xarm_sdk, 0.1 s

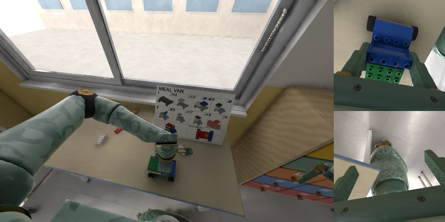R 294 -441 202, -15 1 -99, -76 -64 12, 110. L 334 51 74, 0 -1 -100, -100 -3 0, 63. Base. Camera 159 16 615, 68 14 -72, 20 -98 0
right.set_servo_cartesian([294.4, -440.6, 201.6, 173.4, 5.9, -50.8])
right.set_gripper_position(850)
left.set_servo_cartesian([334.3, 51.4, 74.5, -180.0, -0.6, -88.1])
left.set_gripper_position(485)
base.move(0.0, 0.0, 0.0)

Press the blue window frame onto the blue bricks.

right.set_servo_cartesian([295.3, -440.5, 201.4, 173.3, 6.0, -50.8])
left.set_servo_cartesian([334.4, 53.1, 66.2, -180.2, -0.4, -88.1])
left.set_gripper_position(409)
base.move(0.1, -0.2, 0.0)
